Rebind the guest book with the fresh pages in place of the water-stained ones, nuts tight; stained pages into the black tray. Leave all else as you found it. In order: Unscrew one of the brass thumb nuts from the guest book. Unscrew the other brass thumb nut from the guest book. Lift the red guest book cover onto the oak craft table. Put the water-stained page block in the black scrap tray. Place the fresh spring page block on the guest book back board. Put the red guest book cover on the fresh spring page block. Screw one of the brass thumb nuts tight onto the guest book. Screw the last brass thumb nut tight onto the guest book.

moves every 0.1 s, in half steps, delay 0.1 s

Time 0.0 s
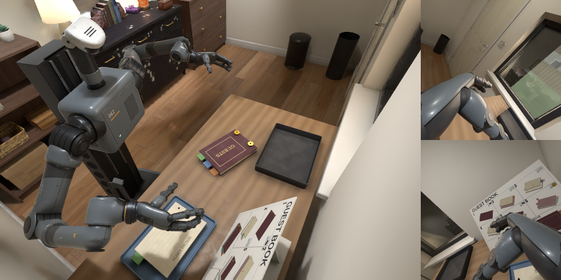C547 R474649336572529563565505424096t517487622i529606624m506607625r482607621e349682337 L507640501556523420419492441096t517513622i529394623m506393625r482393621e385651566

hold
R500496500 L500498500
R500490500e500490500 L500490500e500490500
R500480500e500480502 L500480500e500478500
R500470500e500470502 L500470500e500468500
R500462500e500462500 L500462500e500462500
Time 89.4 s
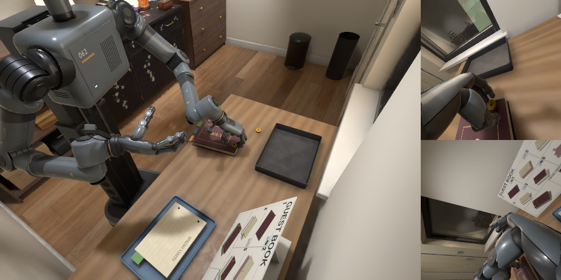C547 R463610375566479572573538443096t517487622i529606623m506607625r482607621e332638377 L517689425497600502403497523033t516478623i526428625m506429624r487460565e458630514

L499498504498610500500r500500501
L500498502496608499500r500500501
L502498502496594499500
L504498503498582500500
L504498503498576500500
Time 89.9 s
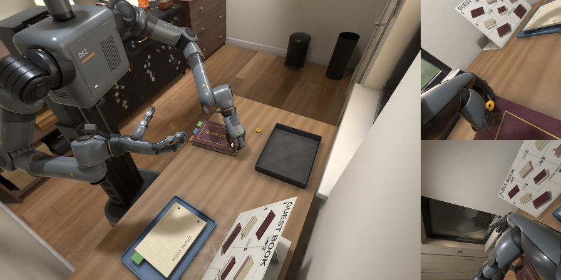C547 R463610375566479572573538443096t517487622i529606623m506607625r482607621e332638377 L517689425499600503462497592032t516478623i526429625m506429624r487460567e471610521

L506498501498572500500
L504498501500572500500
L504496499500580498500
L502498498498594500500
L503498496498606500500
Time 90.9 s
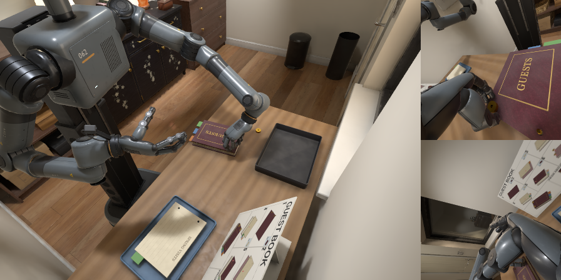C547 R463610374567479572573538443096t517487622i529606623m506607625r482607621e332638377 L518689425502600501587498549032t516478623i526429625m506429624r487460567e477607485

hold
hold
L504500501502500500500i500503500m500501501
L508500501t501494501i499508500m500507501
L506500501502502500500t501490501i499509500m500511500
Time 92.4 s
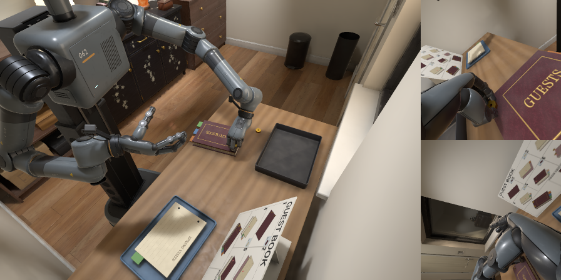C547 R463610375566479572573538443096t517487622i529606623m506607625r482607621e332638377 L519689426501600504543496590013t516468623i525437625m506438624r487460562e478607501

L494498499498418502500t506470487i499518494m500516493
L492498497500426502500t505474490i499515495m500514494r500500497e485498550
L494498497500430502500t505476491i499514495m500512495r500499497e478516541
L492498497498430502500t504478492i499514495
L494496497498428502500t504480493i499513496m500511496
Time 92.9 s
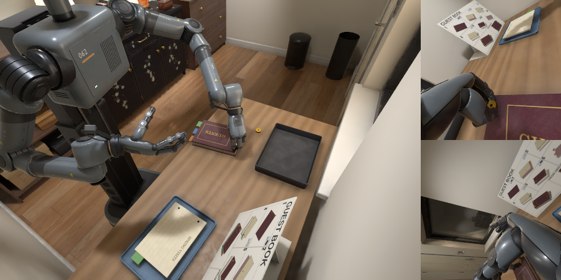C547 R463610375566479572573538443096t517487622i529606623m506607625r482607621e332638377 L518689426498600504472496596014t517468623i525437625m506438625r487459558e474605518

L496496497500416500500t503478492m500511495r500499499
L499496496502400500500t503476491i499514495m500512495r500498499
L501496496500388500500t503477491
L501496496500386500500t503476491e462570442
L503496496502388500500t504474490i499515495
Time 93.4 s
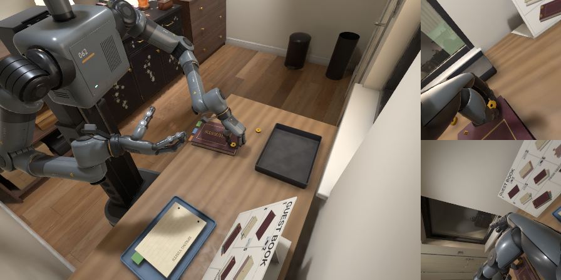C547 R463610375566479572573538443096t517487622i529606623m506607625r482607621e332638377 L517689425496600500408496540014t517469623i525437625m506438625r486457556e462624518

L503498496502388500500t504473489m500513494
L503498496502388500500e481534394
L501498496504388501500
L503498496504388503500
L500498498502390502500t503477492i499513496m500511496e491492381
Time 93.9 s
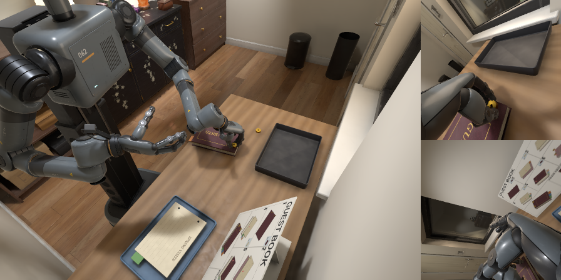C547 R463610375566479572573538443096t517487622i529606623m506607625r482607621e332638377 L518689425498600497418497442014t517469623i525438625m506439624r486457556e455635494

L498498498502424502500t501490497i500505498m500505498
Lt500501500i500499500m500499500
Lt500501500i500499500
L498498500500504500500t500502500i500499500m500499500
L498498500500538498500t500502500i500498500m500498500
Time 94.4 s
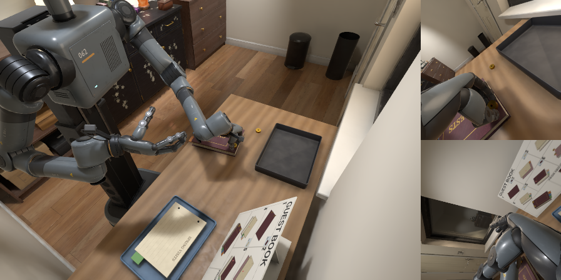C547 R463610375566479572573538443096t517487622i529606623m506607625r482607621e332638377 L518689425499600497449497414019t517471624i525435625m506437625r486457556e454634478

L498498500500580498500t500504500i500496500m500496500
L496498501500604498500t500507500i501492499m500491499r500501504e512504611
L495498503498610498500t500505500i501494499m500492499r500501505
L495500503498610500500i500497500m500496500r500503507
L498500502498610500500r500502507e519466604
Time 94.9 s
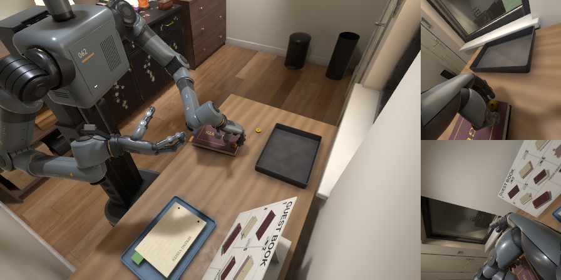C547 R463610375566479572573538443096t517487622i529606623m506607625r482607621e332638377 L517688425498600499403498475033t516477624i526428624m506428624r487458560e456635498

L498500502498612498500r500501505
L498498502498612498500r500500503
L498498502498610500500e540428558
L500500502498608502500
L502500502496596501500
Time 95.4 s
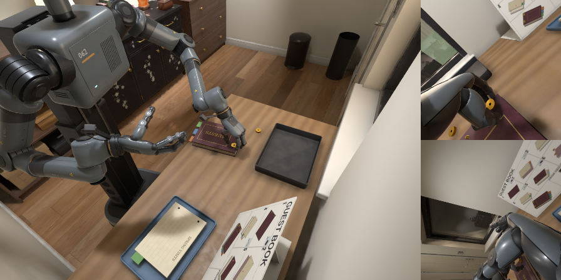C547 R463610375566479572573538443096t517487622i529606623m506607625r482607621e332638377 L517689425498600503429496570033t516478624i526429625m506428625r487460566e463622520

L504498503496582499500m500501500
L506498503498572500500
L506498503500570500500
L506496501500570500500
L502496498498570500500
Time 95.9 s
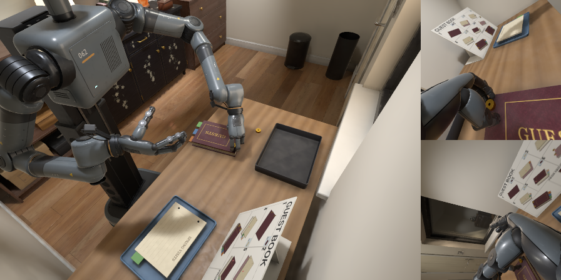C547 R463610375567479572573538443096t517487622i529606623m506607625r482607621e332638377 L517689426500600504494496600032t516478624i526429625m506429625r487460566e476603518

L503498496500582500500
L503498496500598500500
L503498494500608500500
L503500494500610500500
L499500496500582502500
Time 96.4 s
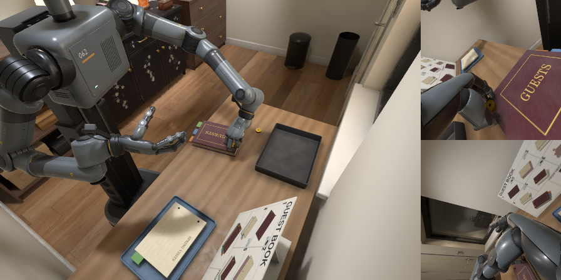C547 R463610375567479572573538443096t517487622i529606623m506607625r482607621e332638377 L518689426503600502571497570032t516478624i526429625m506429625r487460566e478606498

L496498499502540502500
hold
hold
hold
L500500498
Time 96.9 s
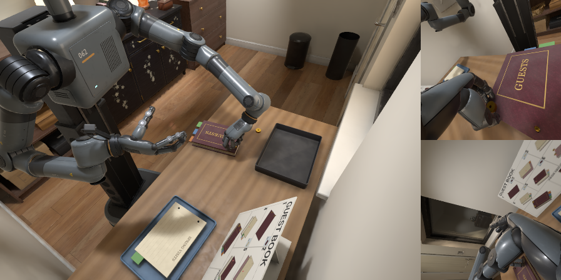C547 R463610375566479572573538443096t517487622i529606623m506607625r482607621e332638377 L518689426502600502588498548032t516478624i526429625m506429625r487460566e477606483

Lt500496500i500505500m500504500
L503500496t500491500i499510500m500509500
L507500497t501495499i500503499m500503499
L506500499498500498500t502480495i499510497m500509497r500500498
Lt500498500i500502500m500504500r500500501
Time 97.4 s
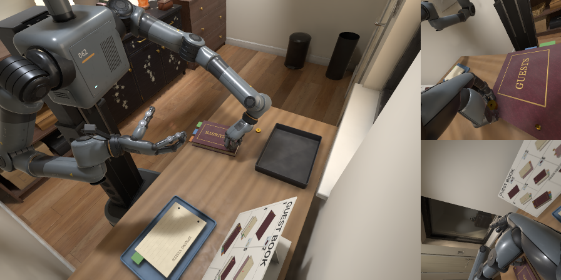C547 R463610375566479572573538443096t517487622i529606623m506607625r482607621e332638377 L518689425502600502588498548020t517471623i525434625m506435624r487460566e477606481

Lt500504501i500499500r500500501
Lt501490497i499507498m500505498r500500501
L500500500500498500500t504471488i499515494m500512493r500500497
L502500500502488500500t506459478i498522491m500518489e504494513
L500500500502450502500t505467485i499518494m500514493
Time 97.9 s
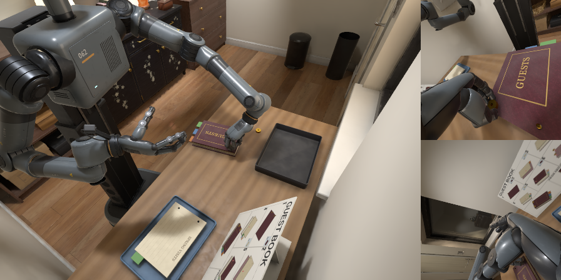C547 R463610375566479572573538443096t517487622i529606623m506607625r482607621e332638377 L519689425503600501587497549015t516468622i525436624m506438623r487460565e477606482

L498498502500410502500t505466484i498520493m500516493r500500497
L495496505498392502500t506465482i498521492m500517492e498494637
L493498505500392502500t507462480i498523491m500518491r500500497
L494498501500406502500r500500497
L492498497498422502500
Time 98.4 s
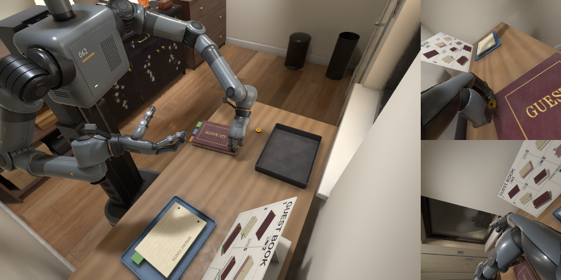C547 R463610375566480572573538443096t517487622i529606623m506607625r482607621e332638378 L519689426500600504523496597014t515467622i525436624m506438623r487460561e478604507

L494498497498430500500r500499497e489492547
L494498497500432502500
L494498497498434502500
L494498497498434500500r500499499
L495498495500422500500
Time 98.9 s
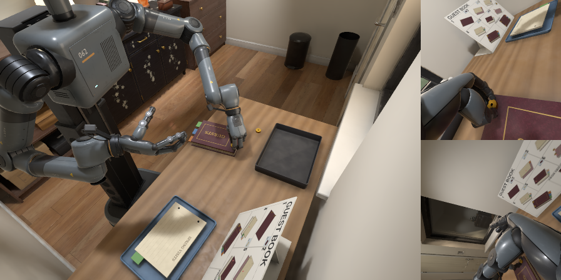C547 R463610375566479572573538443096t517487622i529606623m506607625r482607621e332638377 L518689425498600503460497592013t515467622i525436624m506439623r487459557e474604519

L499496496502404500500
L501496496502392500500
L502498498500388500500
L503498496500386500500e472562429
L503498496502386500500t509461479m500517492r500499499
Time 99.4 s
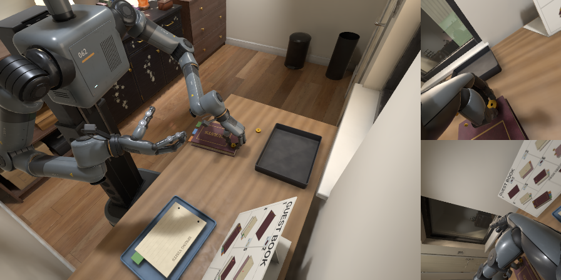C547 R463610375566479572573538443096t517487622i529606623m506607625r482607621e332638377 L517689425496600499401496514013t515468622i525436624m506439623r487458557e461628512

L503498496504388501500
L502498498504388501500e484524389
L502498498502388502500
L504498499502388502500t507462481i498521492m500515493
L500498498504416503500t503481493i499511497m500507497
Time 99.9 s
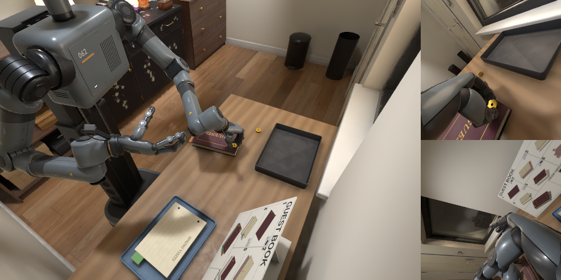C547 R463610375566479572573538443096t517487622i529606623m506607625r482607621e332638377 L518689424498600497429496429013t517468623i525436624m506439623r486457556e457634490

L498500500504462501500t499500500i500501500m500500501
L498498500t500501500i500499500m500499500
Lt500502500i500499500m500499500
L498498500500530500500i500498499m500498499e507504533
L498498500498572500500t500503499i500497499m500497499
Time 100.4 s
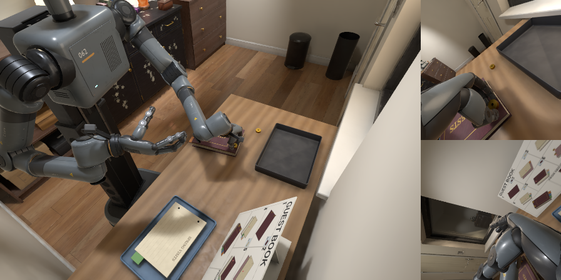C547 R463610375566479572573538443096t517487622i529606623m506607625r482607621e332638377 L518688424499600498449497414019t517470623i525433625m506437624r486457556e455633478

L496498501498602500500t500507500i501493500m500492500r500502504
L496500501498610498500i501493500m500491500r500501505e516490613
L496500501498610498500t500505501i500495501m500491501r500501505
L498500502498610498500i500501500m500498501r500501506
L498500502498610500500i500503500m500501501r500501505e521454594
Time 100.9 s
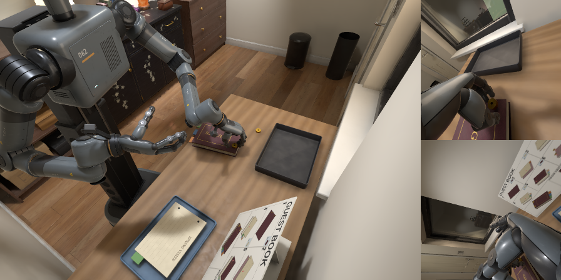C547 R463610375566479572573538443096t517487622i529606623m506607625r482607621e332638377 L517689424497600500400497501035t517478623i526426625m506426624r487459562e460630508

L498500502498610500500r500501505
L500498502498610500500
L500498502496610499500m500501500e545416539
L500498502496600499500
L504498503498580500500m500502499
